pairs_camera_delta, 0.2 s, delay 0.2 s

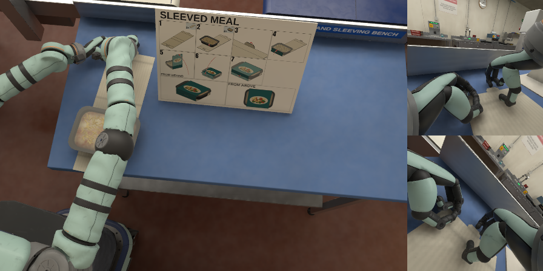R -232 -266 1191, -2 34 94, 20 -92 33, 18, tips 14 18 91, 14 61 91, 5 37 62. L -283 -267 1190, 77 33 55, -20 94 -28, 0, tips 15 -35 89, 17 -42 91, 5 -37 55. Base. Camera 1963, 1 -29 -96

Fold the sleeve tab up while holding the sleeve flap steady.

R: position x=-2 y=+6 z=-3 rotation rx=-0.2 ry=-0.1 rz=+0.0 grip=-1 thumb thumb_x=+0 thumb_y=-1 thumb_z=+0 index index_x=-1 index_y=+0 index_z=+0 middle middle_x=+0 middle_y=+1 middle_z=+0 | L: position x=+0 y=+1 z=+5 rotation rx=+0.0 ry=-0.1 rz=+0.1 thumb thumb_x=+2 thumb_y=-12 thumb_z=-8 index index_x=+3 index_y=+12 index_z=-9 middle middle_x=+0 middle_y=+0 middle_z=-3 | base forward=+0 left=+0 turn_left=+0.0
